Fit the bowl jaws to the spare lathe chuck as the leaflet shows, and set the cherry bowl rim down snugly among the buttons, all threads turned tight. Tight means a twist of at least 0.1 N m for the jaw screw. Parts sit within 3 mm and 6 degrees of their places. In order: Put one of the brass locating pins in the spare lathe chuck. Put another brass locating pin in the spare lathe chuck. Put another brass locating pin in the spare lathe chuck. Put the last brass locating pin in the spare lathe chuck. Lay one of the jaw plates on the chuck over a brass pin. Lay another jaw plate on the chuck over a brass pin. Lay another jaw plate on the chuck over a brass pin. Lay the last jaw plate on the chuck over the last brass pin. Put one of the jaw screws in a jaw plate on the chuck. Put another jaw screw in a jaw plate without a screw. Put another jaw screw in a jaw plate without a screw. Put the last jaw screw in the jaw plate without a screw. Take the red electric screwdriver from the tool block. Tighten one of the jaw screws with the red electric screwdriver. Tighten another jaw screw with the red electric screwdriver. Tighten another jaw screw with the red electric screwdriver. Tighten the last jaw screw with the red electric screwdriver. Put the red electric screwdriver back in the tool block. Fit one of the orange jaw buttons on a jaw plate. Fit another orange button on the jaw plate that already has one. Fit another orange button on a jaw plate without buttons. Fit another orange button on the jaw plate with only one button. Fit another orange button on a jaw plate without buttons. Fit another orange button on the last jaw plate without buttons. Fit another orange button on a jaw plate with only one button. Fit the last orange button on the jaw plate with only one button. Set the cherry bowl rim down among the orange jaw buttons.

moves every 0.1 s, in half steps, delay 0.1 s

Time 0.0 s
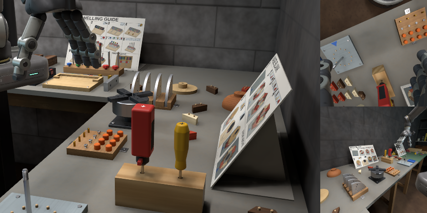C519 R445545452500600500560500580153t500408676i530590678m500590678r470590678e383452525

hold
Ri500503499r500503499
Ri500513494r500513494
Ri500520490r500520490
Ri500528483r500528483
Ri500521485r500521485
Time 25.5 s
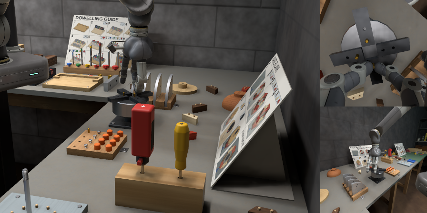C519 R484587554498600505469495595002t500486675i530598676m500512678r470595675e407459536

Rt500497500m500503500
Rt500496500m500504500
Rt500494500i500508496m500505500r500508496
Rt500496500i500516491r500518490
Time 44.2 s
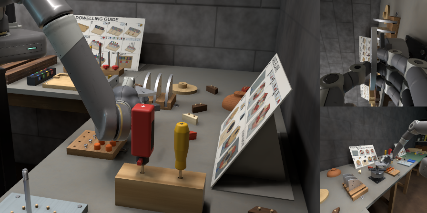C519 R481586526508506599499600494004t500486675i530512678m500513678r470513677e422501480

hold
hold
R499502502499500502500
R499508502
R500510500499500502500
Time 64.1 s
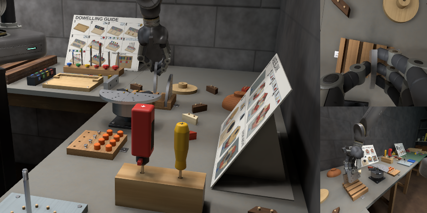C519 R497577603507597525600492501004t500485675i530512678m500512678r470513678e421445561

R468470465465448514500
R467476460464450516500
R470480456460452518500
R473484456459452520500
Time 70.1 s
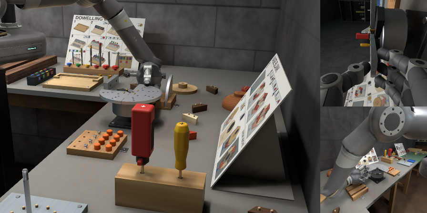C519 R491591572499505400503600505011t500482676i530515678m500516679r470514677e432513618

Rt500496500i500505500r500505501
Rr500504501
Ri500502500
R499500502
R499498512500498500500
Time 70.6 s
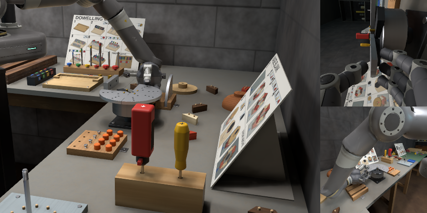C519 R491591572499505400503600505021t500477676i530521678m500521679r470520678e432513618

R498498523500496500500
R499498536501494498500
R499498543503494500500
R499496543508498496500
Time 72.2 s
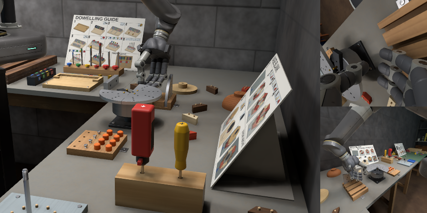C519 R489591590471586457566550556017t500479676i530519678m500519679r470519678e440472581

R525484506553548481500
R531482505551548480500
R534480504548550481500
R536482504547550479500
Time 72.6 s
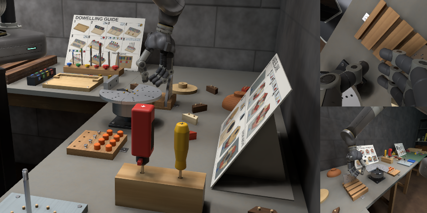C519 R496587593480598508592516537017t500479676i530519678m500519679r470519678e437460554

R539486501547550479500
R540490499544552483500
R537498500540552485500
R528510503537546487500
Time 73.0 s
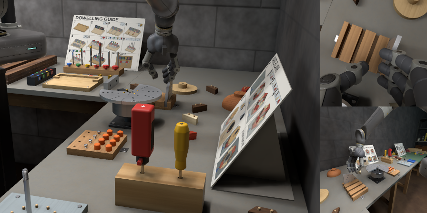C519 R505584595503591542600496501017t500479676i530519678m500519679r470519678e433458535

R519518504529538491500
R512520504518524496500
R507520505510510497500
R502514504504504498500
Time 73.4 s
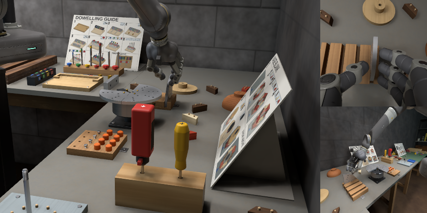C519 R510587596519582555597493476017t500479676i530519678m500519679r470519678e434463524

R500506500
hold
hold
hold
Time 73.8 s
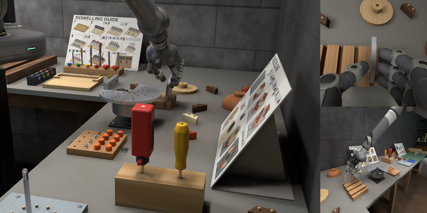C519 R510588596520581555597493475017t500479676i530519678m500519679r470519678e434463524

R500510503
R501520506
R503524507502500501500
R504524505
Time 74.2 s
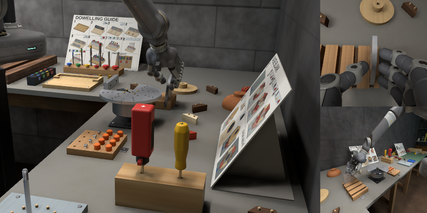C519 R510592597520581556597493475017t500479676i530519678m500519679r470519678e436466524

R502520504
R500514503t500505500i500496500m500495500r500496500
R499506502i500495500m500494500r500495500
Rt500506500i500495500m500494499r500495500
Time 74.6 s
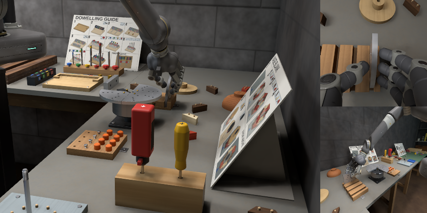C519 R510595598520581556597494475011t500482676i530516678m500516679r470517678e438469523

Rt500506500i500495500m500493499r500495500
R500500500t500501500i500495500m500498500r500495500
Rt500502499i500499499m500499499r500499499
Rt500511495i500496498m500494497r500495498
Rt500521490i500492496m500490495r500491496
R500498500t500526486i500488494m500486494r500487494
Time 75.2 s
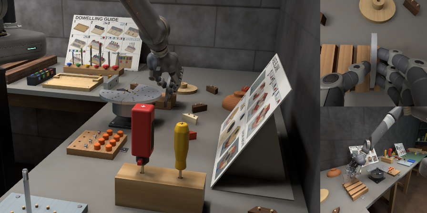C519 R510595598520581556597494475006t500484676i530513678m500513678r470513678e438469524

R500488500t500525487
R500474500i500487495
R497460498498496499500t500524488
R493450495497490498500
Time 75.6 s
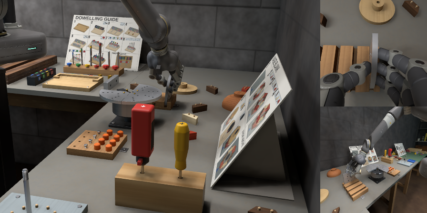C519 R510592598520581556597493475004t500486675i530513678m500513678r470513678e436465525

R491448491493476495500
R488452486491464496500
R484458481486454495500
R481460479483446493500
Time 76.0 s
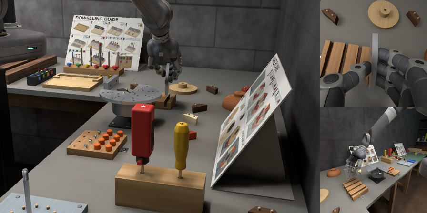C519 R508581596511584554599489497004t500486675i530513678m500513678r470513678e431459527

R477462477477444494500
R476464475475444494500
R476466478473446496500
R475468480471448499500
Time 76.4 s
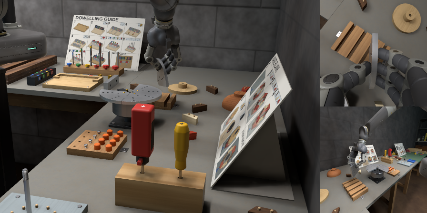C519 R502573590496591540591487540004t500486675i530513678m500513678r470513678e429454533

R472472480467448501500
R471474482464450502500
R466476486462452502500
R465480487459452505500
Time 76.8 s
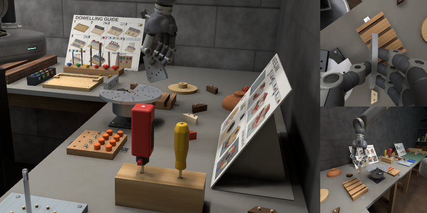C519 R496568585486598513569500572004t500486675i530513678m500513678r470513678e427450544

R461486492457454506500
R460490494455458505500
R456496493454460506500
R453502493451462507500
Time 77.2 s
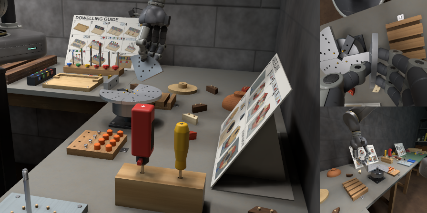C519 R487565582484596476541528587004t500486675i530513678m500513678r470513678e425448558

R453506493450462504500
R452510495449462503500
R453516493448464500500
R456520493450466498500
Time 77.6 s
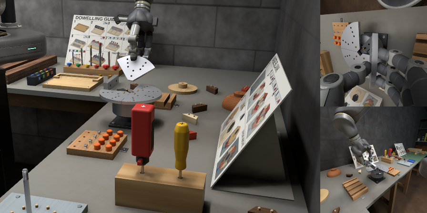C519 R477567580494580440516560578004t500486675i530513678m500513678r470513678e423449573

R458522490451466497500
R460524486452464495500
R463526486453462493500
R466528486455460490500
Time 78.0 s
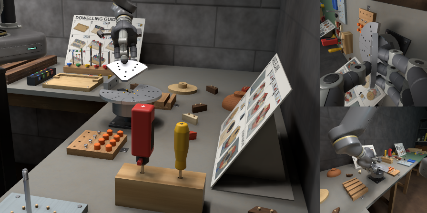C519 R469571576515554417501584554004t500486675i530513678m500513678r470513678e422455590

R470528486458458490500
R474528484460458491500
R477530484463458490500
R482532484466458493500
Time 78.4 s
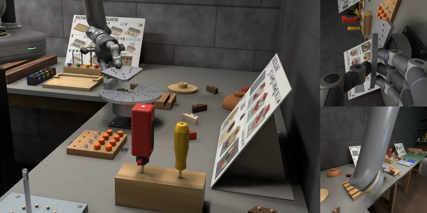C519 R463577573545525414495597525004t500486675i530513678m500513678r470513678e420467608

R486534485473464493500e495574565
R491536489479472495500
R495530494487484498500
R497520498496494499500
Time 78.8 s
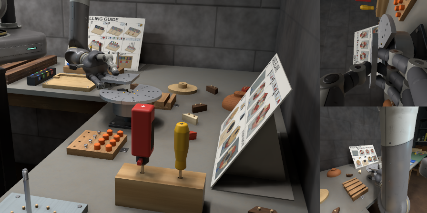C519 R462584570566507425495600506004t500486675i530513678m500513678r470513678e419481620

R497512498
R500506497
R500502500t500523489i500486494m500485494
R500500500498500499500
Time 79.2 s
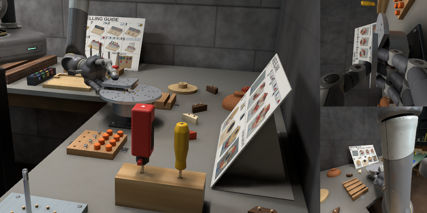C519 R461586570567507426496600505004t500486675i530513678m500513678r470513678e420483620

hold
hold
R500502500
R501508498500502497500
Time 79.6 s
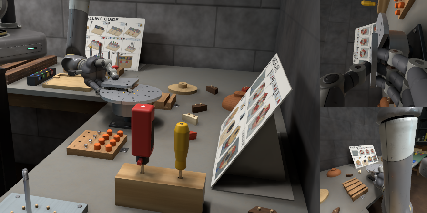C519 R461586570567506426496600504004t500486675i530513678m500513678r470513678e419483621

R501510498
R500510500
R500512500
R500514500
